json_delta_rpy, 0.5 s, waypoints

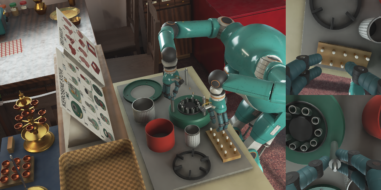R 501 68 171, 0 0 -100, 88 47 0, 8, tips 0 -13 146, 12 11 147, -12 12 146. L 400 370 200, -1 0 -100, 14 -99 0, 35, tips 0 27 145, 12 -26 146, -12 -26 147. Base. Camera 892 1426 1245, -14 -79 -60, -96 26 -11

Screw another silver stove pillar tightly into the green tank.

{"right": {"position": {"x": 2.0, "y": 3.0, "z": 0.7}, "rotation": {"roll": 0.1, "pitch": -0.2, "yaw": -62.9}, "grip": 0.00, "thumb": {"thumb_x": 0.0, "thumb_y": 11.7, "thumb_z": -5.1}, "index": {"index_x": 0.0, "index_y": -6.9, "index_z": -2.8}, "middle": {"middle_x": 0.0, "middle_y": -4.4, "middle_z": -1.8}}, "left": {"position": {"x": 0.0, "y": 0.4, "z": -0.9}, "rotation": {"roll": 0.0, "pitch": 0.1, "yaw": 0.0}, "thumb": {"thumb_x": 0.0, "thumb_y": -0.1, "thumb_z": 0.0}, "index": {"index_x": 0.0, "index_y": 0.2, "index_z": 0.0}, "middle": {"middle_x": 0.0, "middle_y": -0.1, "middle_z": -0.1}}, "base": {"forward": 0.0, "left": 0.1, "turn_left": 0.0}}
